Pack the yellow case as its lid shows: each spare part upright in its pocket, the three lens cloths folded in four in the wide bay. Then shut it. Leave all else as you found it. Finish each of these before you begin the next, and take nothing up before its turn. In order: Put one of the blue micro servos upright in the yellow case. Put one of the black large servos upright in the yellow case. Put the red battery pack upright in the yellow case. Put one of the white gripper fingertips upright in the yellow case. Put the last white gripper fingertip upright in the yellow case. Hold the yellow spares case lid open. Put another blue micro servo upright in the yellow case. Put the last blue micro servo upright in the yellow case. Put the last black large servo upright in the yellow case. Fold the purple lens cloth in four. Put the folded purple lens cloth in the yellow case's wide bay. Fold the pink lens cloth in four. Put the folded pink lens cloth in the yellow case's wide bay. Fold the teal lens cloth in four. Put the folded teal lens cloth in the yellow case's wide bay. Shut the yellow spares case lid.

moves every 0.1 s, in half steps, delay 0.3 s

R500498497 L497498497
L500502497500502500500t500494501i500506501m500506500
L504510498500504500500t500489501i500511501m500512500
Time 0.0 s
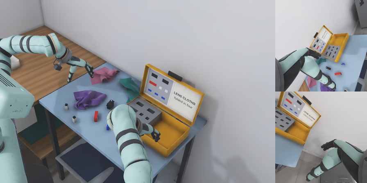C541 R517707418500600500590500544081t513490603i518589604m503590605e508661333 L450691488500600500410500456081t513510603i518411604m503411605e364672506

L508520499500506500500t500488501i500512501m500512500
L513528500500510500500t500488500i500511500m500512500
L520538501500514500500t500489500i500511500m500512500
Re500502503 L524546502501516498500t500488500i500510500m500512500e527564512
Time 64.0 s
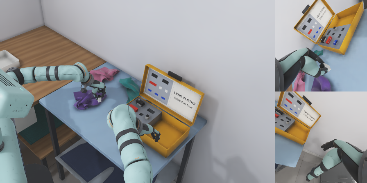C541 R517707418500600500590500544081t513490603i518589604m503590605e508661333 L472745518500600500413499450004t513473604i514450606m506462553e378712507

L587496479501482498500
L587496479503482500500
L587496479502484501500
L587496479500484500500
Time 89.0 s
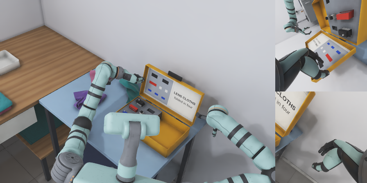C541 R603740464500600500570500571036t513515604i518563605m503564605e628709386 L515730544560538570424500565015t513480604i513441606m505463563e447758481

Le462480505
Le441466506
Le439456505
L497496497e446450502
L498496496500502500500e454446499
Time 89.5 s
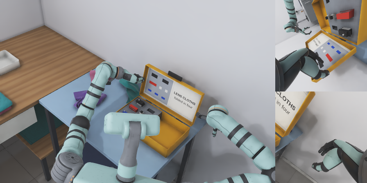C541 R603740464500600500570500571036t513515604i518563605m503564605e628709386 L515730544560537571424500565015t513480604i513441606m505463563e439754481

L497498497e461444497
Le470444496
Le475444495
Le482444493
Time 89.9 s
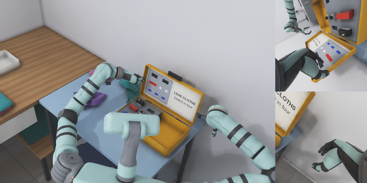C541 R603740464500600500570500571036t513515604i518563605m503564605e628709386 L515730544560537571424500565015t513480604i513441606m505463563e428742481

Le489446494
L497494497500500500500e497462495
Le503486500
L500496497
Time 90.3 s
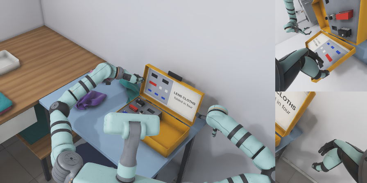C541 R603740464500600500570500571036t513515604i518563605m503564605e628709386 L515730544561537570424500565015t513480604i513441606m505463563e422729479

hold
hold
L503498500
L506500502
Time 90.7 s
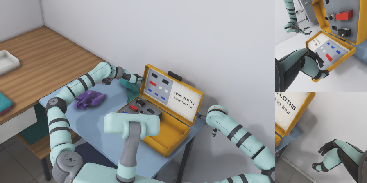C541 R603740464500600500570500571036t513515604i518563605m503564605e628709386 L515730544560537570424500565015t513480604i513441606m505463563e422727479

L509504508e524518509
L512506510e530522511
L515506513e532518511
L514504511e531516510
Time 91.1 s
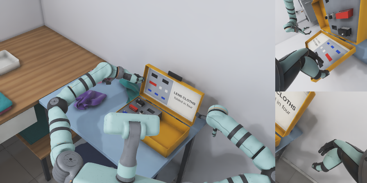C541 R603740464500600500570500571036t513515604i518563605m503564605e628709386 L516730545561537570424500565015t513480604i513441606m505463563e424728480

L511502509e528514507
L506500505e522512505
L502498501e515510504
hold
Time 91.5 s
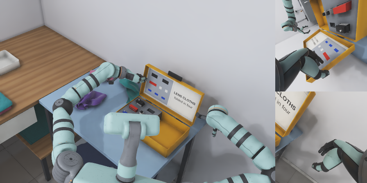C541 R603740464500600500570500571036t513515604i518563605m503564605e628709386 L519732548561538570424500565015t513480604i513441606m505463563e429731481

hold
hold
Lt500497500i500504500
Lt500495500i500506500
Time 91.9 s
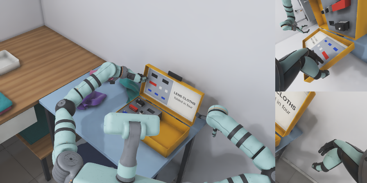C541 R603740464500600500570500571036t513515604i518563605m503564605e628709386 L520733549560537570424500565015t513480604i513441606m505463563e430732482

Lt500495500i500506500
Lt500496500i500506500
Lt500496500i500506500
Lt500496500i501506500
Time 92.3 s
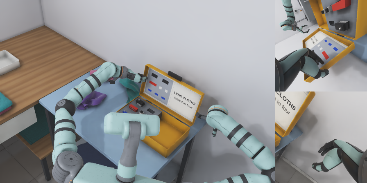C541 R603740464500600500570500571036t513515604i518563605m503564605e628709386 L520733549560537570424500565008t513476604i513447606m505463563e430732482

Lt500496500i501507500
Lt500496500i501507499
Lt500496500
Lt500496500
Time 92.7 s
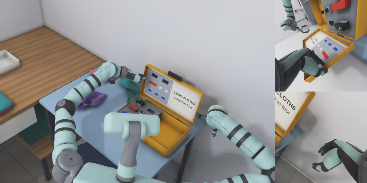C541 R603740464500600500570500571036t513515604i518563605m503564605e628709386 L520733549560537570424500565000t513471604i514454606m505463563e430732482

Lt500497499i501504499
Lt501490496i502512495m500500498
Lt502483492i504519491m500500497
Lt502481492i504520490
Lt502481492m500500497
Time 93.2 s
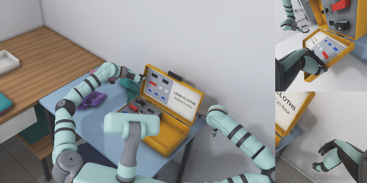C541 R603740464500600500570500571036t513515604i518563605m503564605e628709386 L520733549560537570424500565000t513469604i514458605m505463562e430732482

hold
Lm500500497
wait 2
R497498500 L495496493501500498500m500500498
R497500503500498500500 L490496490504500495500
R498502506 L486496486508500494500
R498504509500498500500 L482496480509500492500m500500498
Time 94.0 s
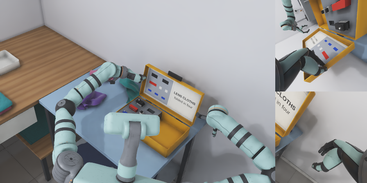C541 R603740464500600500570500571036t513515604i518563605m503564605e628709386 L520733549561537570424500565000t513469604i514459605m505463556e429732481

R495506512500496500500 L479496475510500490500
R496506515500494500500 L478498474513500490500
R496506515 L476500473515500489500
R496508515500496500500 L476500473513500487500
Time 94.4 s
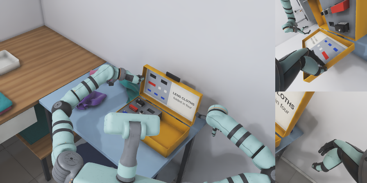C541 R602742466500600500569500573036t513515604i518563605m503564605e628710388 L517732545562528573424500565000t513468604i514459605m506463554e422736480

R497506513500496500500 L481502476512500489500
R497504510500496500500 L484502482510502490500
R496502507 L487500484508502494500
R499500504501498498500 L489500488505500497500
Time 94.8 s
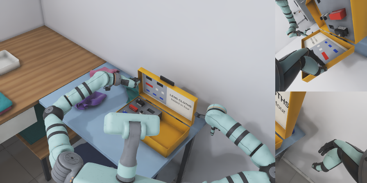C541 R602744470500600499566500575036t513515604i518563605m503564605e628710390 L513732540564517575424500565000t513468604i514459605m506463554e414742476

hold
L498496496501500498500
hold
hold
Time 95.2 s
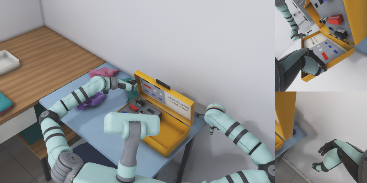C541 R602745471500600500565500576036t513515604i518563605m503564605e628711391 L511733538565510576424500565000t513468604i514458605m506463554e411745475

R500498503 L495498493501500498500
R502502507 L490500490505500497500e494508495
R504506511502502501500 L487504484508500494500
R506508515 L484506482509500492500
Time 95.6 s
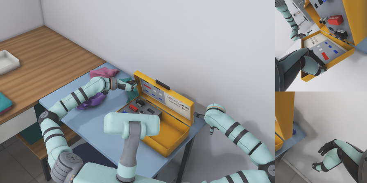C541 R602745472500600500565500576036t513515604i518563605m503564605e628711391 L510733538565509576424500565000t513468604i514459605m506463554e411746474

R508512519500504500500 L482510478512500489500
R510514526 L480514474515500489500
R509516530500504500500 L480516474515500489500e495572478
R506516533500508500500 L481516476516500487500e506584477
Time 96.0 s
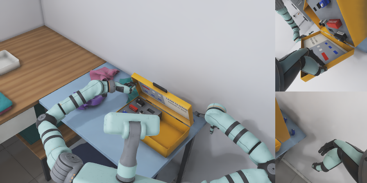C541 R603747475500600500566500575036t513515604i518563605m503564605e628711394 L508734535565501576424500565000t513468604i514459605m506463554e407751471

R502516535503510500500 L484516479513500487500e511576478
R495514535503510500500 L487514481510500490500e511560480
R486512533500512500500 L490510487508500494500e513546485
R479510535501516498500 L492506491507500495500e513536490
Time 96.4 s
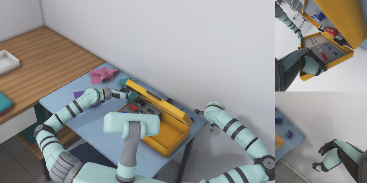C541 R605751483499600499570501572036t513515604i518563605m503564605e626713401 L504738530564487575424500565000t513468604i514459605m506463554e406766466

R476508535501516498500 Le511522496
R474508535500516500500
R474508535503516500500
R474510535503516500500
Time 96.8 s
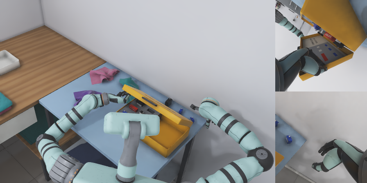C541 R601755492500600500578501563036t513515604i518563605m503564605e622713412 L502741527564479574424500565000t513468604i514459605m506463554e407774463

R474510535500518500500
R474508535500518500500
R474508535501516498500
R474508535501516498500
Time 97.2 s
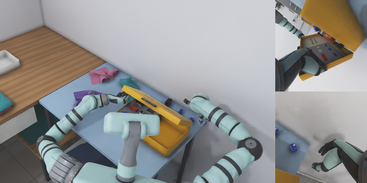C541 R596757499499600500584501554036t513515604i518563605m503564605e614713423 L502741528563479574424500565000t513468604i514459605m506463554e407774463

R476508529503514500500
R480506525503512500500
R482504522500510500500 L498496496
R486502517500508500500
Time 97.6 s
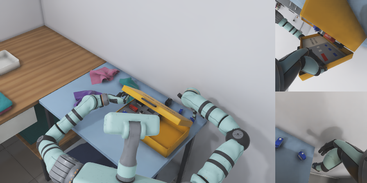C541 R591760508500600500591501542036t513515604i518563605m503564605e606713432 L502741528563479574424500565000t513468604i514459605m506463554e407774463

R490502512501506498500
R492500506503504500500
R496498502
R498496499500502500500
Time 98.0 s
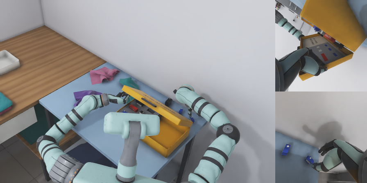C541 R587762513500600500593500535036t513515604i518563605m503564605e600714437 L502741527563479574424500565000t513468604i514458605m506463554e407774463

hold
hold
hold
hold
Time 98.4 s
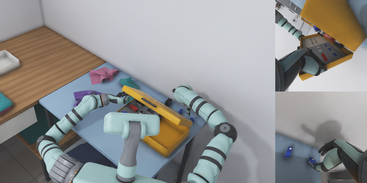C541 R587762514500600500594500534036t513515604i518563605m503564605e599714438 L502741527563479574424500565000t513468604i514458605m506463554e407774463

R500502497
R501508496
R501516496
R501520496
R499522494
R501520496
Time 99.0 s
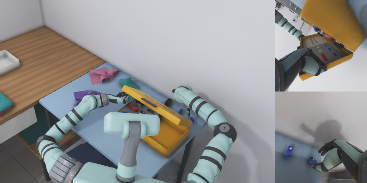C541 R587764514500600500594500534036t513515604i518563605m503564605e599716438 L502741527564479574424500565000t513468604i514458605m506463554e407774463

R501516496
R500510497
R500504497
hold
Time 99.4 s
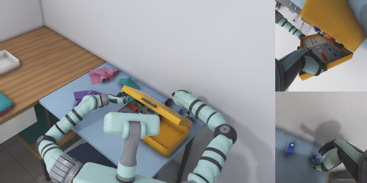C541 R587769514500600500594500533036t513515604i518563605m503564605e600718438 L502741527564479574424500565000t513468604i514458605m506463554e407774463

hold
hold
Rt500505500i500495500m500495500
hold
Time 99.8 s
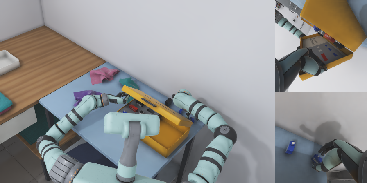C541 R587771514500600500594500534036t513515604i518563605m503564605e600718438 L502741527564479574424500565000t513468604i514458605m506463554e407774463

Rt500505500i500495500m500495500
Rt500504500i500495500m500495500
Rt500504500i500495500m500495500
Rt500504500i500495500m500495500
Rt500504500i500495500m500495500
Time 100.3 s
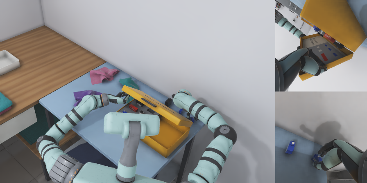C541 R587771514500600500594500534023t513521604i518556605m504557605e600718438 L502741527564479574424500565000t513468604i514458605m506463554e407774463

Rt500504500i500495500m500495500
Rt500504500i500495500m500495500
Rt500504500i500495500m500495500
Rt499501500i500494500m500495500
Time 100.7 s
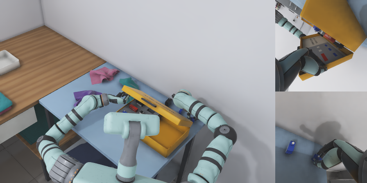C541 R587771514500600500594500534013t513525604i518551605m504551605e600718438 L502741527564479574424500565000t513468604i514458605m506463554e407774463

Rt500504499i500497499m500499499
Rt501513496i499493497m500498498
Rt502521492i499490495m500496497
Rt502521492i499488495m500494497
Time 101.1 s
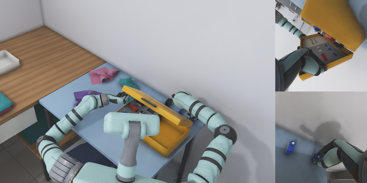C541 R587771514500600500594500534009t513526605i518547606m503548605e600718438 L502741527564479574424500565000t513468604i514458605m506463554e407774463

Rt502520492i499487494m500493497
Ri499486494
Rm501493497
hold
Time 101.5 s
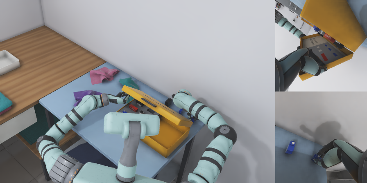C541 R587771514500600500594500534007t513529604i517548605m503548605e600718438 L502741527564479574424500565000t513468604i514458605m506463554e407774463

R500492497
R500484497
R500472497
R501464496
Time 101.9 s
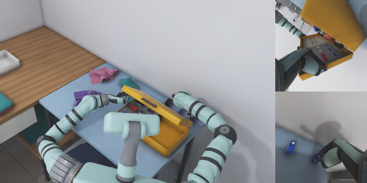C541 R587770514500600500594500534007t513529604i516548605m504548605e600718438 L502741527564479574424500565000t513468604i514458605m506463554e407774463

R505462488500496500500
R513464477500490500500
R526470465500484500500
R539476452500476500500
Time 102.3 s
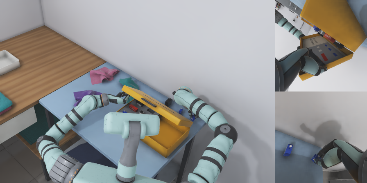C541 R588764513500600500594500535007t513529604i516548605m504548605e601715437 L502741527564479574424500565000t513468604i514458605m506463554e407774463

R547480443500472500500
R548482438500470500500
R548482438498470499500
R547482440498470499500
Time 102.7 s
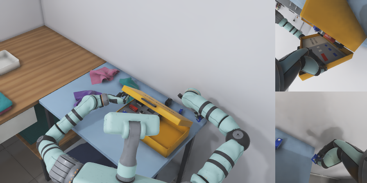C541 R597759502500600501585500553007t513529604i516548605m504548605e613714425 L502741527564479574424500565000t513468604i514458605m506463554e407774463

R541482441499472502500 L500492500499500502500
R531480440499476502500 L503488503496500502500
R511480442498482499500 L508484506493500505500
R492476444498488499500 L510480510490500510500
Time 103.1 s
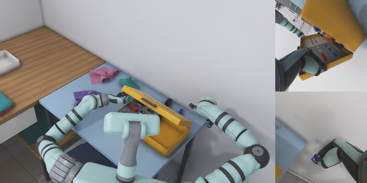C541 R606756491500600501573499568007t513529604i516548605m504548605e625715407 L502741528564480574424500565000t513468604i514458605m506463554e407774463

R472474446499492502500 L516476515487500513500
R456474446 L519472521484500513500
R448474447 L524472525482500516500
R447474448 L525474526482500516500
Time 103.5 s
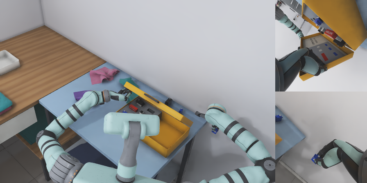C541 R605751478501600501565499576006t513529604i516548605m504548605e628713395 L504737531565489575424500565000t513468604i514459605m506463554e407765468

R444476454t501519493 L524478527482500516500e530438530
R440478466 L526482529482500516500
R436482484e481472536 L526484529482498516500
R433488500e475474552 L527488530483498517500
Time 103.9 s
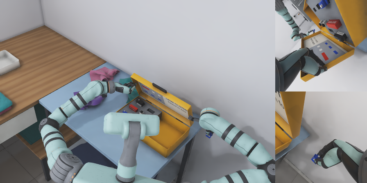C541 R593747467500600501565499576007t513529604i516548605m504548605e628710392 L510733537565507575424501566000t513468604i514459605m506463554e412751474

R429492511e471478564 L524492527485500516500
R425496522e462478572 L521494522486500514500
R426496527 L516496515490498510500
R426496527 L511496512492498506500
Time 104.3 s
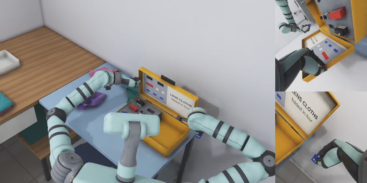C541 R579744466500600500565499576007t513528604i516548605m504548605e623705402 L516732544563525573424500565000t513468604i514459605m506463554e422741479

R428496529 L506496505
R429496530 L503496500499500502500
R429498530
R429498533
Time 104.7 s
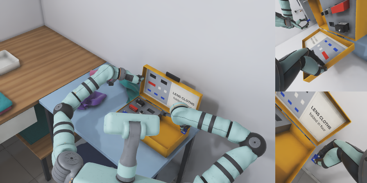C541 R563744473500600500565500576007t513528604i516548605m504548605e612699417 L519732547561533572424500565000t513468604i514459605m506463554e428738481

R431496534
R432498532
R431498534e438506547
R432498535e436512546
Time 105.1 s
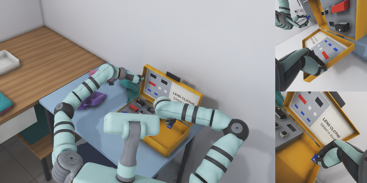C541 R547745481501600500565500576007t513528604i516548605m504548605e598695428 L519732547561534571424500565000t513468604i514459605m506463554e428737481

R432498535e436512540
R432496535e436516538
R432496535
R432498535
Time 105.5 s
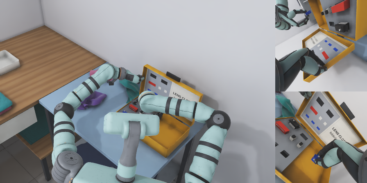C541 R532745489501600499565500576007t513528604i516548605m504548605e583696437 L519732547561534571424500565000t513468604i514459605m506463554e428737481

R434498534
R434498534
R443506528
R462518518
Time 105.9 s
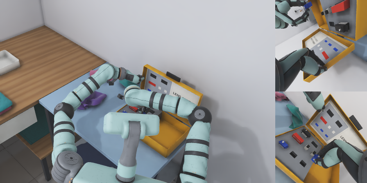C541 R516745497501600499565500576007t513528604i516548605m504548605e567698443 L519732547561534571424500565000t513468604i514458605m506463554e428737481

R481528510 L500496497
R495532503
R500530497
R500522497
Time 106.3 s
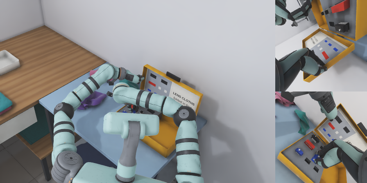C541 R507750502500600500565500576007t513528604i516548605m504548605e556702446 L519732547562534571424500565000t513468604i514458605m506463554e428737481

R501512498
R503504497
Rt500519493
hold
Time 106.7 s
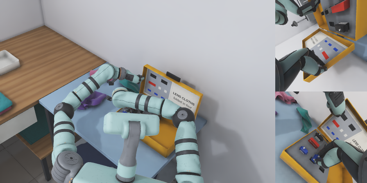C541 R507755502500600500565500576007t513528604i516548605m504548605e557705447 L519732547562534571424500565000t513468604i514458605m506463554e428737481

hold
hold
hold
R503496497
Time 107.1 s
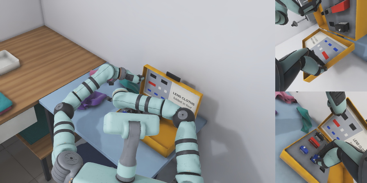C541 R507755502500600500565500576007t512528604i516547605m504548605e557705447 L519732547562534571424500565000t513468604i514458605m506463554e428737481

hold
hold
hold
R501498498
R501500498502502501500
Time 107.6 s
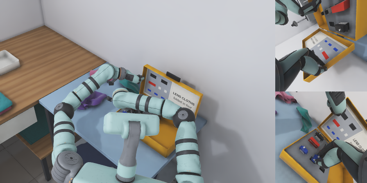C541 R507755502500600500565500576007t512528604i516547605m504548605e557705447 L519732547562534571424500565000t513468604i514458605m506463554e428737481

R500500500504502501500e503516505
R500500500504502501500
R500500500
R501500498t502520492
R503502497
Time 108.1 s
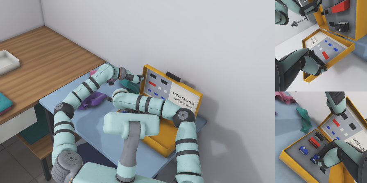C541 R507756503499600502566499575007t512528604i516547605m504548605e557706448 L519732547562534571424500565000t513468604i514458605m506463554e428737481

R503506497
R501506498
R500506497
R500506497
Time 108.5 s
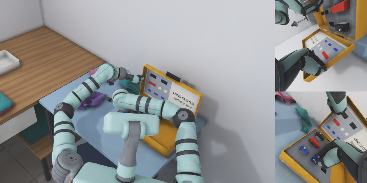C541 R507757503499600502566499575007t512528604i516547605m504548605e558707448 L519732547562534571424500565000t513468604i514458605m506463554e428737481

R500506497
R503506497
R503504497
hold
